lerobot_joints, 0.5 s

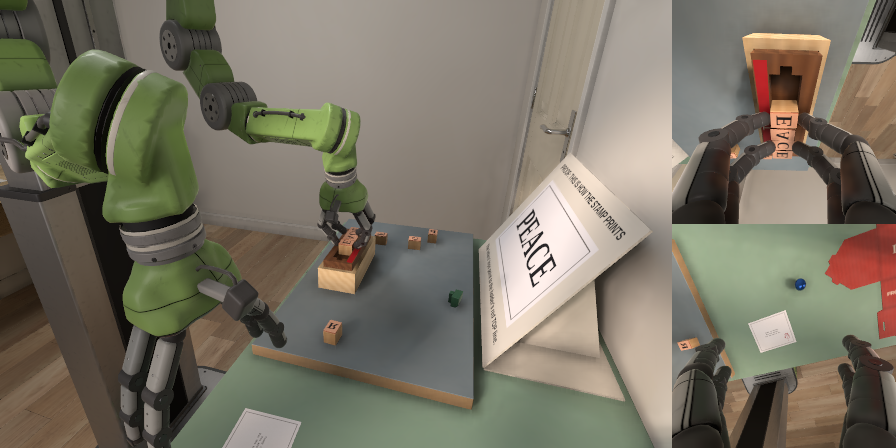R joints 25 -30 64 70 141 125 -142, 417 -330 923, 9 5 -99, -27 -96 -8, 126, tips 18 -74 147, 18 74 147, -18 74 147, -18 -74 147. L joints -23 -22 56 59 25 -124 64, 419 138 866, 0 33 -94, -100 1 0, 29, tips 19 22 147, 18 -23 147, -18 -17 145, -18 18 145. Torso joints 814. Base. Camera 620 -553 1212, -29 87 -40, 95 31 -1
{"right_j1.pos": 24.9, "right_j2.pos": -29.8, "right_j3.pos": 63.9, "right_j4.pos": 69.9, "right_j5.pos": 141.2, "right_j6.pos": 125.0, "right_j7.pos": -142.0, "right_grip.pos": 100, "right_thumb_x.pos": 18.4, "right_thumb_y.pos": -73.9, "right_thumb_z.pos": 146.7, "right_index_x.pos": 18.4, "right_index_y.pos": 73.7, "right_index_z.pos": 146.7, "right_middle_x.pos": -18.4, "right_middle_y.pos": 73.7, "right_middle_z.pos": 146.7, "right_ring_x.pos": -18.4, "right_ring_y.pos": -73.7, "right_ring_z.pos": 146.7, "left_j1.pos": -22.9, "left_j2.pos": -22.1, "left_j3.pos": 55.5, "left_j4.pos": 59.4, "left_j5.pos": 25.2, "left_j6.pos": -124.2, "left_j7.pos": 64.0, "left_grip.pos": 23, "left_thumb_x.pos": 18.6, "left_thumb_y.pos": 22.1, "left_thumb_z.pos": 146.9, "left_index_x.pos": 18.4, "left_index_y.pos": -23.0, "left_index_z.pos": 146.8, "left_middle_x.pos": -18.4, "left_middle_y.pos": -17.3, "left_middle_z.pos": 145.1, "left_ring_x.pos": -18.4, "left_ring_y.pos": 17.8, "left_ring_z.pos": 145.4, "t1.pos": 814.3, "forward.pos": 0.0, "left.pos": 0.0, "turn_left.pos": 0.0}

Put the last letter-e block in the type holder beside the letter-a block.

{"right_j1.pos": 24.9, "right_j2.pos": -29.9, "right_j3.pos": 64.0, "right_j4.pos": 69.9, "right_j5.pos": 141.1, "right_j6.pos": 125.0, "right_j7.pos": -142.0, "right_grip.pos": 100, "right_thumb_x.pos": 18.4, "right_thumb_y.pos": -73.8, "right_thumb_z.pos": 146.7, "right_index_x.pos": 18.4, "right_index_y.pos": 73.6, "right_index_z.pos": 146.7, "right_middle_x.pos": -18.4, "right_middle_y.pos": 73.6, "right_middle_z.pos": 146.7, "right_ring_x.pos": -18.4, "right_ring_y.pos": -73.6, "right_ring_z.pos": 146.7, "left_j1.pos": -22.9, "left_j2.pos": -22.1, "left_j3.pos": 55.4, "left_j4.pos": 59.3, "left_j5.pos": 25.1, "left_j6.pos": -124.1, "left_j7.pos": 64.0, "left_grip.pos": 46, "left_thumb_x.pos": 18.6, "left_thumb_y.pos": 33.6, "left_thumb_z.pos": 146.9, "left_index_x.pos": 18.4, "left_index_y.pos": -39.1, "left_index_z.pos": 146.5, "left_middle_x.pos": -18.4, "left_middle_y.pos": -32.7, "left_middle_z.pos": 146.9, "left_ring_x.pos": -18.4, "left_ring_y.pos": 30.8, "left_ring_z.pos": 146.6, "t1.pos": 814.2, "forward.pos": 0.0, "left.pos": 0.0, "turn_left.pos": 0.0}
